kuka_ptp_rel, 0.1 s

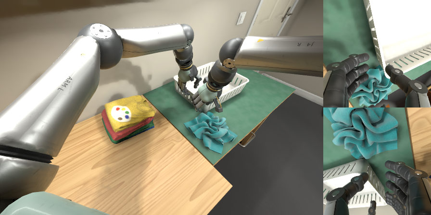R joints 115 15 -117 89 -59 8 45, 640 -33 157, 31 10 -94, -52 85 -8, 32, tips 0 -26 145, 23 24 147, 0 24 146, -23 24 147. L joints 106 7 -117 54 -56 25 -92, 746 37 158, 24 -25 -94, 49 -80 34, 32, tips 0 25 145, 23 -24 147, 0 -24 146, -23 -24 147. Torso joints 660. Base. Head 16 45. Camera 135 23 609, 68 19 -71, 27 -96 0

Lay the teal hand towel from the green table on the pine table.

R: PTP_REL {A1 0.28, A2 1.29, A3 -0.11, A4 1.62, A5 0.31, A6 0.29, A7 -1.76}
R: GRIP(33.5)
R: SET_ring({ring_x 0.0, ring_y 1.0, ring_z 0.0})
L: PTP_REL {A1 0.26, A2 0.26, A3 0.32, A4 1.11, A5 -0.78, A6 -0.36, A7 0.91}
L: GRIP(34.1)
L: SET_thumb({thumb_x 0.0, thumb_y 1.0, thumb_z 0.0})
